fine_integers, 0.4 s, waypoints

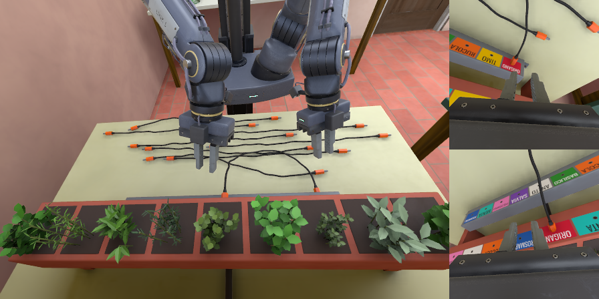R 604 -84 189, 39 -14 -91, 35 94 0, 24. L 550 208 150, 37 16 -92, -40 92 0, 24. Base. Camera 868 2 583, -61 -9 -78, -1 99 -10
60432,-8425,18922,4873,26767,-1014,2387,55022,20831,15014,-5558,26779,1154,2380,0,0,0

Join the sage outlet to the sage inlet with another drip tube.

54022,-17907,15352,9736,25563,-2184,2387,53983,21679,13259,-11266,25080,2476,2380,-27,-1,2
